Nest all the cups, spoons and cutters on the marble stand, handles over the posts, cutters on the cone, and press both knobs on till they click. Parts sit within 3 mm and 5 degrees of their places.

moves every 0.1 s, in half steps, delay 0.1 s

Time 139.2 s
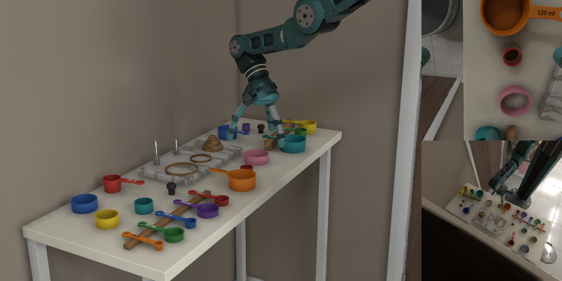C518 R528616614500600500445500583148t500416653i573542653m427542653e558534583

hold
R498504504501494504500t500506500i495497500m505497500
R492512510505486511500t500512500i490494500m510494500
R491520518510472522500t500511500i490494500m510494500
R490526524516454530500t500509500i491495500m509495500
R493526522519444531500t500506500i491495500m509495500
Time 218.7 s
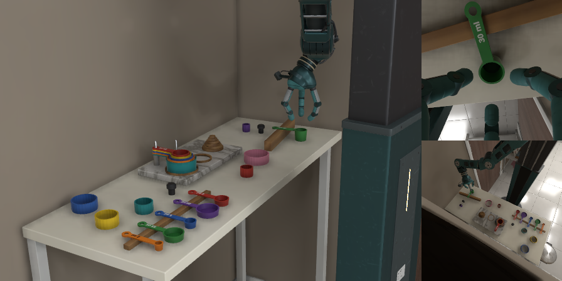C518 R569627692500600500594500535050t500466653i529517653m471517653e569555635

R500516500e498534497
hold
hold
hold
hold
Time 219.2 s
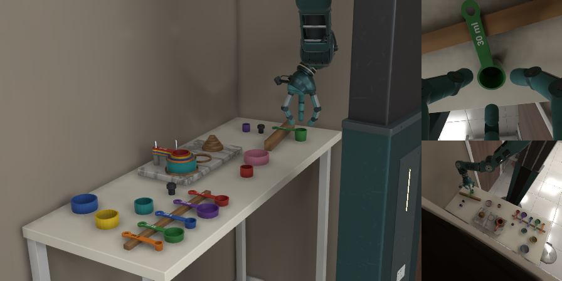C518 R569630692500600500594500535050t500466653i529517653m471517653e569562635

R500514500
R500528500t500501500i499500500m501500500
R500534500t500505499i495497499m505497499
R500530500t500503500i498499500m502499500
R500518500t500505500i496498500m504498500
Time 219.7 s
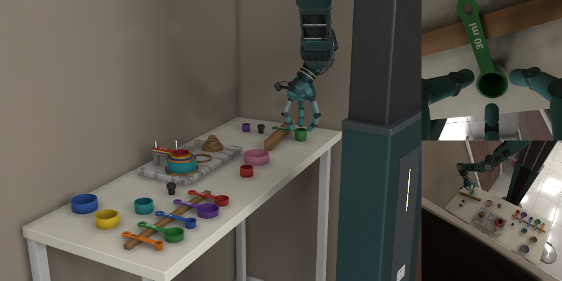C518 R569635691499600500594501535045t500469652i526515652m473515652e569560636

Rt500505500i496498500m504498500
Rt500505500
Rt500502499i498499499
Rt500505498i494496498m506496498
Rt500508497i490494496m510494496
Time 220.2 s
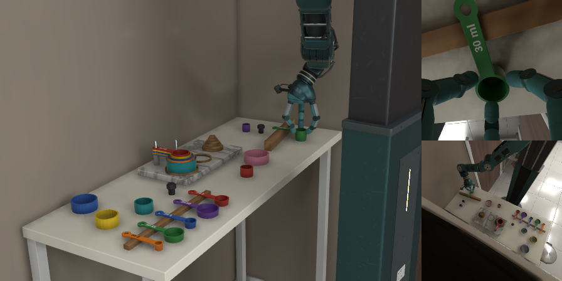C518 R569637691500600500594500535038t500473653i524514652m476514653e569560637

Rt500508497i489494496m511494495
R500498500
R500482500
R500464500502502499500
R495450496508506497500
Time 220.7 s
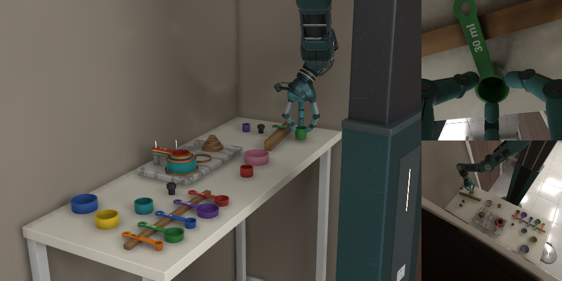C518 R569634692500600500594500535036t500474652i523513652m477513652e569560636

R492442491515512497500
R480440482520516498500
R461442469524520503500
R444444454522520507500
R426460442511514509500
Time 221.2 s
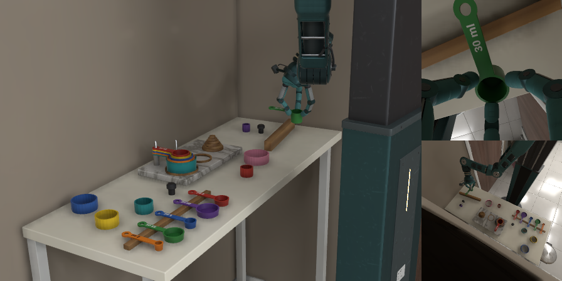C518 R563619687501599517598495521036t500474652i523513652m477513652e565573621

R409480432500508510500
R401496428489504508500
R398500427483500504500
R398500427481496501500
R401500428480494499500
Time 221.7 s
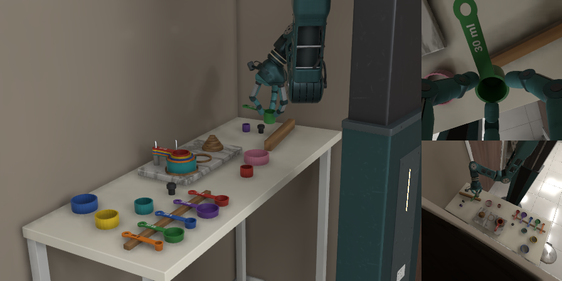C518 R538615668497599512599501516036t500474652i523513652m477513652e556581604

R401500428482494495500
R400500426487494495500
R399500424
R401500425
R401500425498500501500
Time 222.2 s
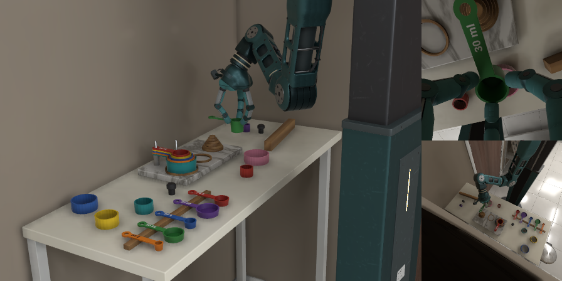C518 R511615648501600501598499521036t500474652i523513652m477513652e548583596

R401500425
R400500426
R401500428
R407500433
R416502439
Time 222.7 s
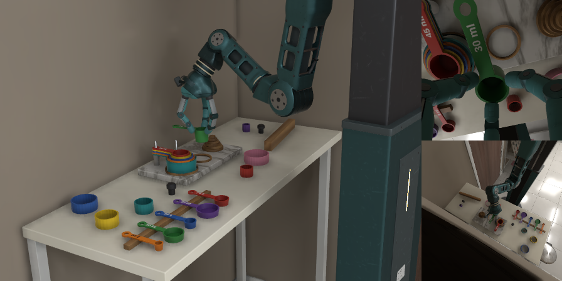C518 R485615628501600500598499521036t500474652i523513652m477513652e544584589

R439506455
R462512473
R481510487
hold
hold
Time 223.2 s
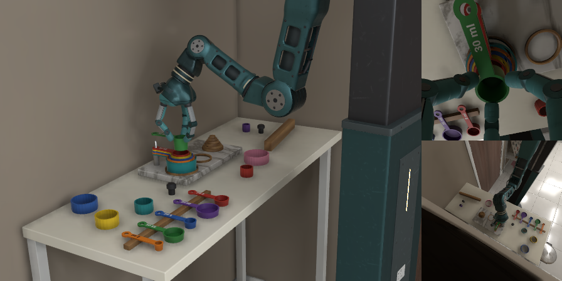C518 R473617619501600500598499520036t500474652i523513652m477513652e540583587

hold
R498508501
R497518499500502500500
R499526498
R500530500500502500500
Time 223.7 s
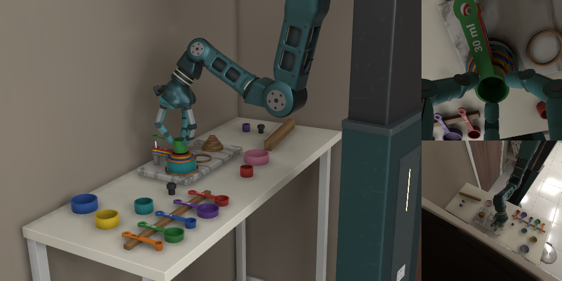C518 R473619619500600500598500520036t500474652i523513652m477513652e540584587

R500528500
R500524500
R500514500
hold
hold
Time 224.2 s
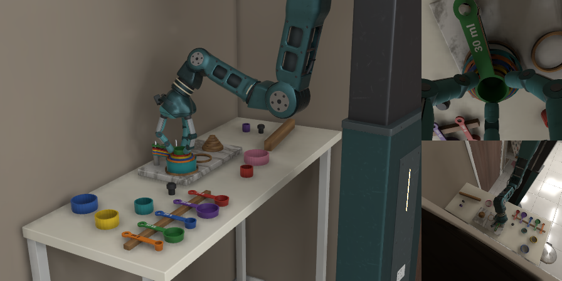C518 R473625619500600500598500519036t500474652i523513652m477513652e542584586

hold
Rt500504499i495497498m505497499
Rt500499500i499500500m501500500
Ri501500500m499500500
Rt500499500i501501500m499501500
Rt500498500i502501500m498501500
Rt500497500i502501500m498501500
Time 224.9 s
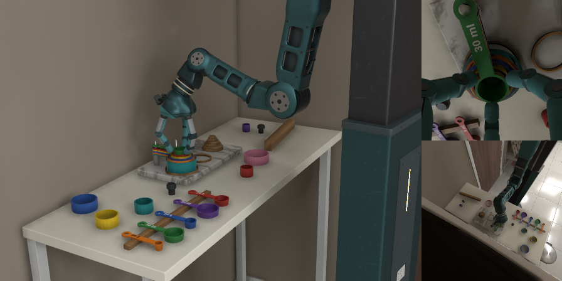C518 R473625619500600500598500519039t500472652i524514652m476514652e542584586

Rt500495500i504502500m496502500
hold
hold
hold
hold
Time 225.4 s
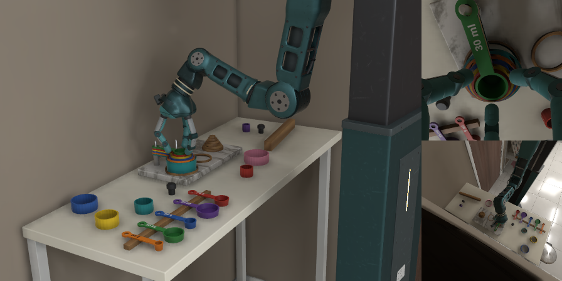C518 R473625619500600500598500519049t500467653i528516653m471516653e542584586

hold
R500496500
R500484500e500484500
R500466500e500466500
R500454500e498456501
R502450499e497456502
R502450499e497458502
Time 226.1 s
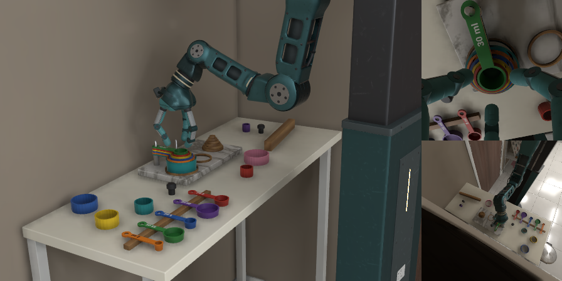C518 R473618619500600500598500519049t500467653i528516653m471517653e542578586

R500458500e498460501
R498462501e498460501
R500466500e500460500
R500478500e502464499
hold
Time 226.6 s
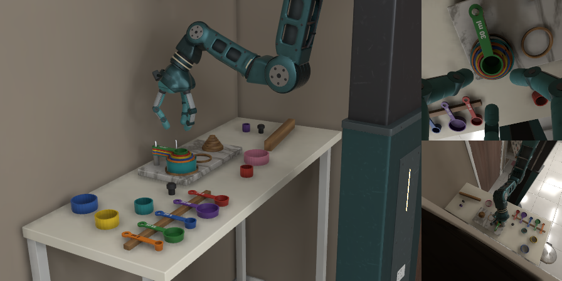C518 R473607619500600500598500519049t500467653i528516653m471517653e542567586

hold
hold
hold
hold
R506502481t500495500i505503500m495503500
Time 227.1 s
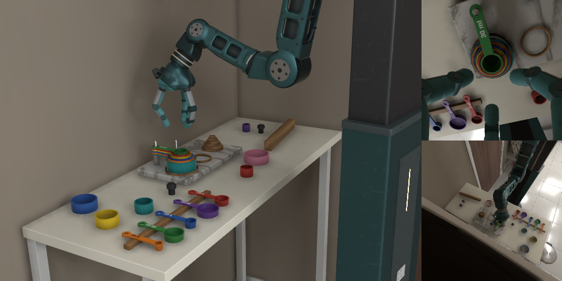C518 R473606619500600500598500519049t500467653i528516653m471517653e542565586

R513508459500498500500t500492500i507504500m493504500
R520516430500492500500
R527520406500486500500
R533524390500484500500
R536528380500480500500
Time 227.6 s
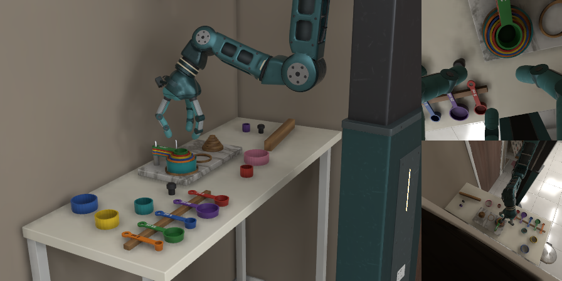C518 R478610602501600500597499526065t500459653i535520653m465520653e551566579

R536528377498478501500
R536528380498480501500
R536532380498482501500
R534542384497484499500
R527562406497488499500
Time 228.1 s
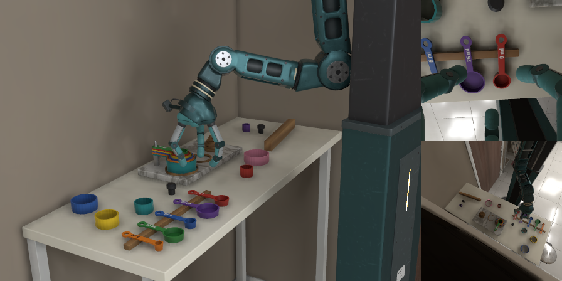C518 R487618570500600501590499543065t500459653i535520653m464521653e568565577

R519576433
R509570464
R503554486
R499528496
hold
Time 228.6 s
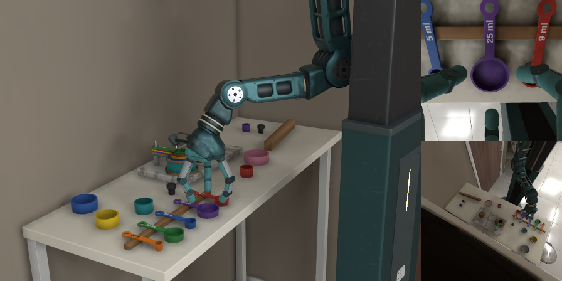C518 R491634557501600500589499546065t500459653i535520653m464521653e569565582

R500500500
hold
R500502500
R500514500
R499526498i499500500m501500500
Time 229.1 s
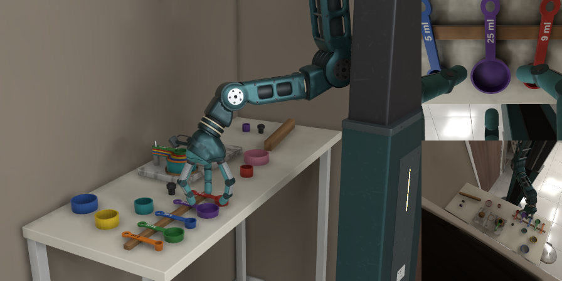C518 R491635557500600500589500546065t500459653i535520653m464521653e569565582

R499532498t500504499i495497499m505497499
R500530500t500502500i498499500m502499500
R498518501t500505500i496498500m504498500
Rt500504500i496498500m504498500
R500500500t500505500
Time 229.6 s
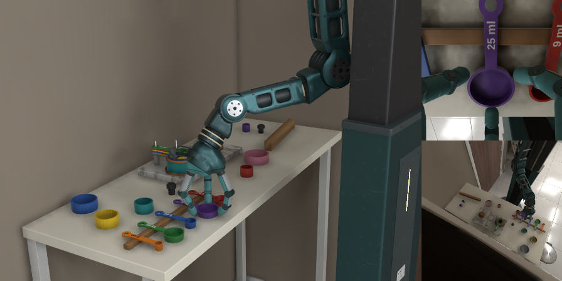C518 R491642557500600500589500546057t500463652i532518652m468518652e567565581

Rt500501500i498499500
Rt500504499i495497498m506497498
Rt500508498i490494497m510494497
Rt500509497i489494496m511494496
R500496500i490494497
R500480500m510494497
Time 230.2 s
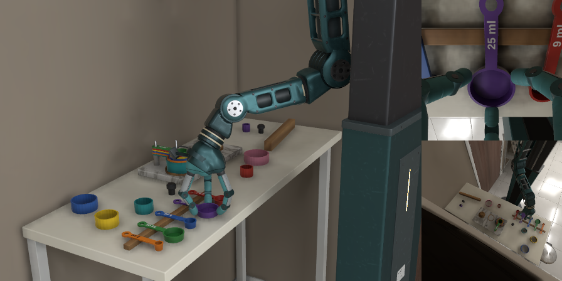C518 R491642557500600500589500546052t500466652i529517652m470517652e568565581

R499460503
R499432513
R499412530
R497416563
R496434596
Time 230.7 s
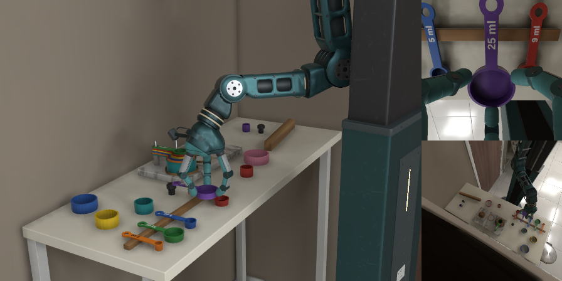C518 R491628560500600500589500546052t500466652i529517652m470517652e571564581

R495462618
R493486627
R491498631
R490502633
R492502632
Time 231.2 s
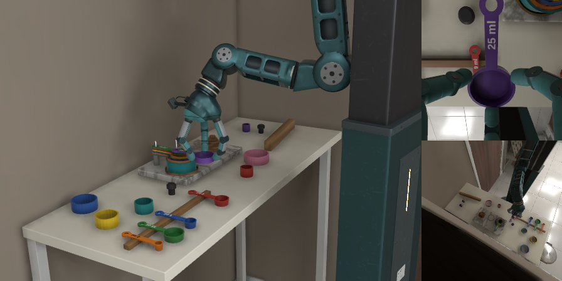C518 R489618590500600499589501546052t500466652i529517652m470517652e565565573

R494502631
R494500631
R493502629502502499500
R493510619
R495520601
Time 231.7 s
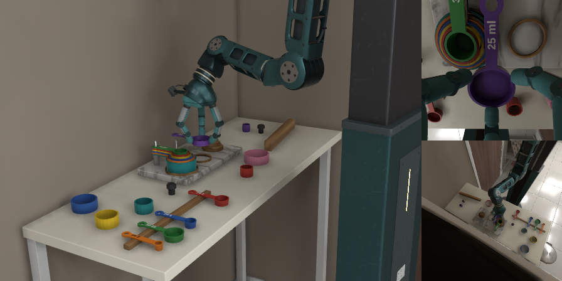C518 R487619625500600499589501546052t500466652i529517652m470517652e547566585

R497530566
R499536527
R501524504
R500508500
hold
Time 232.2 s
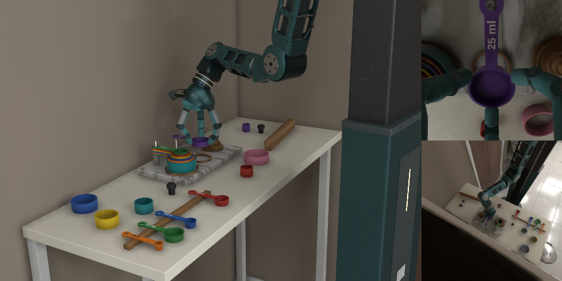C518 R487626640500600499589500545052t500466652i529517652m470517652e541563595

hold
R500512500
R500526500
R499534498
R499534498
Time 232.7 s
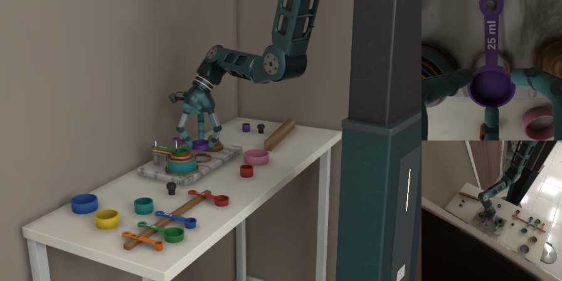C518 R487629640500600500589500546052t500466652i529517652m470517652e541563595

R500532500
R500530500
R500518500
hold
hold
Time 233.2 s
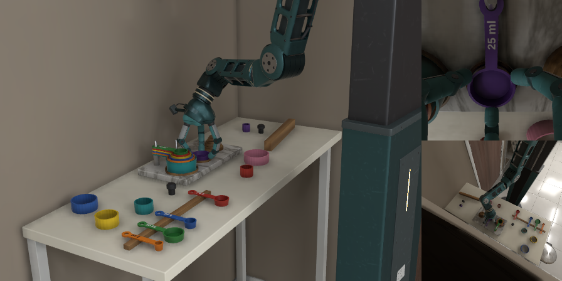C518 R486637640500600500589500546052t500466652i529517652m470517652e540563596

hold
Rt500506499i493496498m508495498
Rt500502499i498499499m503498499
Rt500499500i501500500m499500500
Rt500499500i501501500m499501500
Rt500498500i501501500m498501500
Rt500498500i502501500m498501500
Rt500496500i503502500m497502500
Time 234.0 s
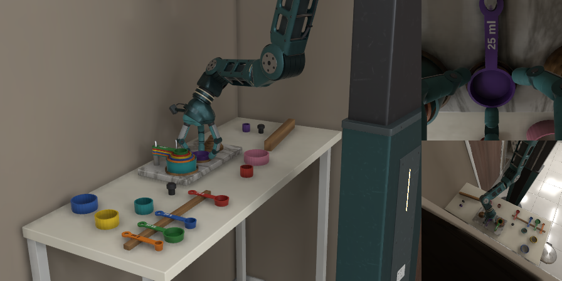C518 R486637640500600500589500545056t500463652i531518652m468518652e540563596

Ri504502500m497502500
hold
Rt500499500
R500498500t500499500
R500480500
R501460497t500502500i498499500m502499500
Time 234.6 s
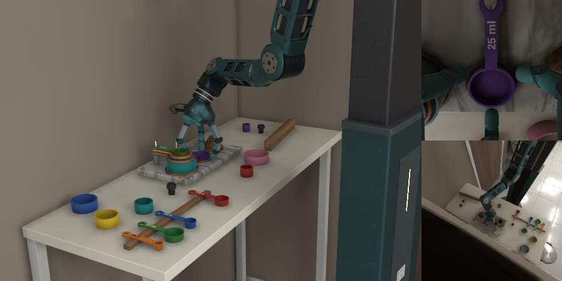C518 R486636640500600500589500545064t500459652i535520652m465520652e540563596

R499438481t500502500
R497426463499494498500t500505499i494496499m507496499
R495444457499466498500t500499500i500500501m500500501
R494472460500436500500t500503500i496498500m504498500
R493488461500420500500t500501501i500500501m499500501
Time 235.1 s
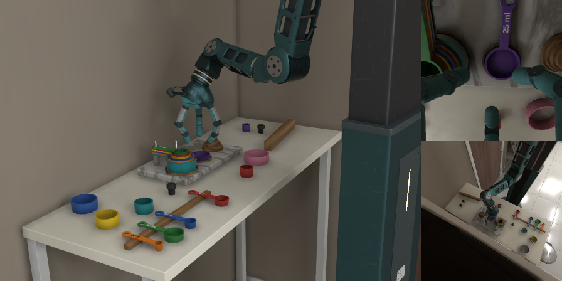C518 R486622634501600500584499554057t500463652i531518652m469518652e542564592

R493494461500418500500t500502500i496498499m504498499
R493498459505422504500i501501500m499501500
R494500453511426509500
R497500446519428516500t500499500
R497500446526430523500
